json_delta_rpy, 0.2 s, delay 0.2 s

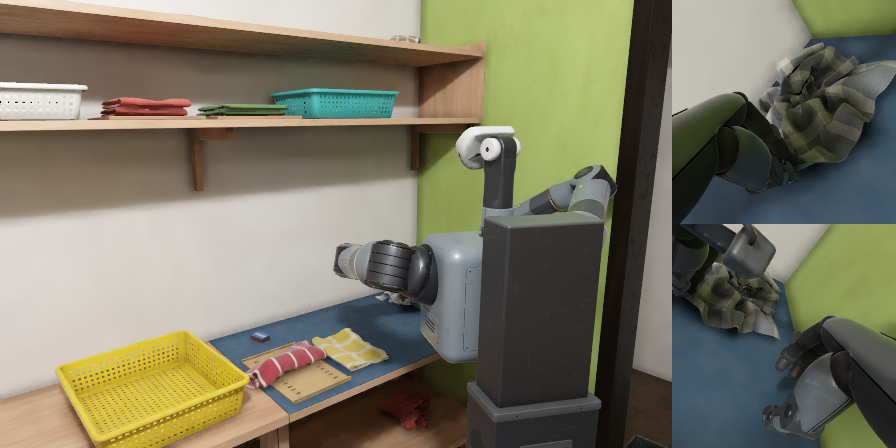R 600 -210 99, 6 0 -100, 100 -5 6, 40, tips 17 18 123, 26 74 124, 6 75 124, -15 76 121. L 695 -40 50, 7 1 -100, -99 -8 -7, 0, tips 15 -37 125, 24 -50 125, 6 -49 125, -13 -47 121. Base. Camera -868 504 663, 96 -17 -20, -18 -98 -2

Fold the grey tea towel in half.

{"left": {"position": {"x": -13.7, "y": 13.3, "z": 6.6}, "rotation": {"roll": 0.3, "pitch": -1.5, "yaw": 1.3}}}
